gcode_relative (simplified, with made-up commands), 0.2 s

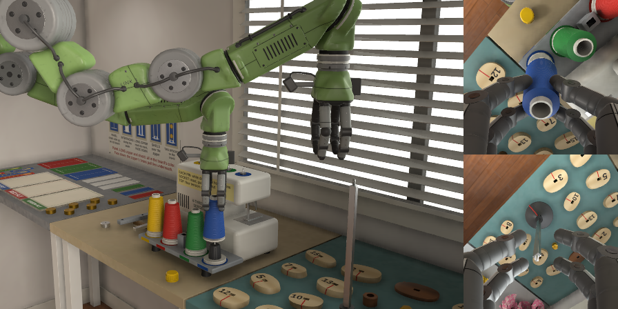R 464 -588 391, 0 0 -100, 66 75 0, 30, tips 19 -23 147, 18 23 146, -18 23 146, -18 -23 146. L 493 -226 190, 0 0 -100, 71 70 0, 18, tips 19 17 145, 18 -17 145, -18 -17 146, -18 18 145. Base. Camera -361 -1198 606, 67 71 -22, 73 -68 1

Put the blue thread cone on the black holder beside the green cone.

T1 G91 G1 X0.0 Y0.0 Z0.0 A0.0 B0.0 C0.0 S29.7
T2 G91 G1 X-0.2 Y0.3 Z-11.8 A0.0 B0.0 C0.0 S2.6
T2 M100 (index) 0.0 0.0 -1.0
T2 M100 (ring) 0.0 -1.0 -1.0
